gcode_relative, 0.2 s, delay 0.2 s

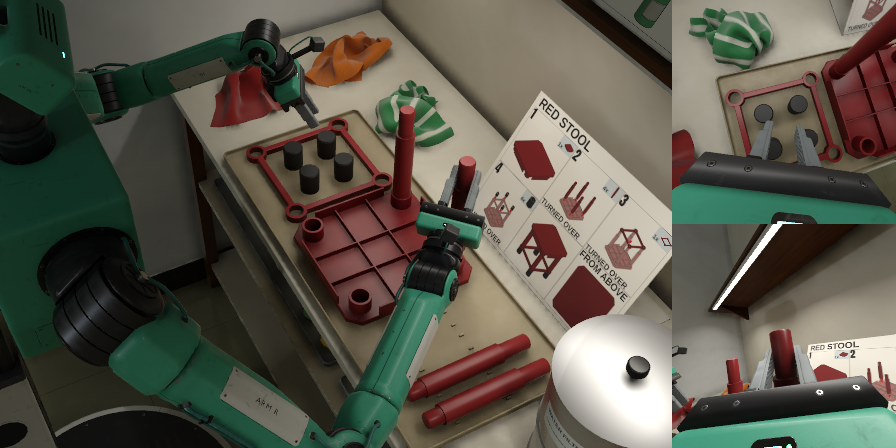R 739 -105 268, 68 61 41, 67 -74 0, 29. L 634 295 150, 41 -20 -89, -43 -90 0, 32. Base. Camera -1 -1039 1378, 32 61 -73, 89 -46 0

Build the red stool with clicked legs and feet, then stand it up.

T1 G91 G1 X0.2 Y-0.2 Z-1.4 A0.0 B0.0 C0.0 S0.0
